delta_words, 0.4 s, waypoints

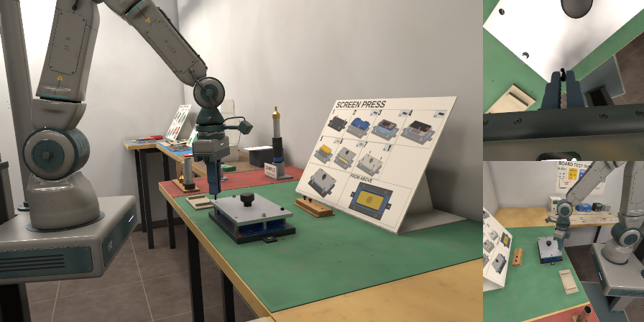R -74 205 900, 0 100 0, -31 0 -95, 7. Base. Camera 283, -1 16 99, 100 6 0

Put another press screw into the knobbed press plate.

R down 3 away 2 tipaway 0 close 7 B500500500
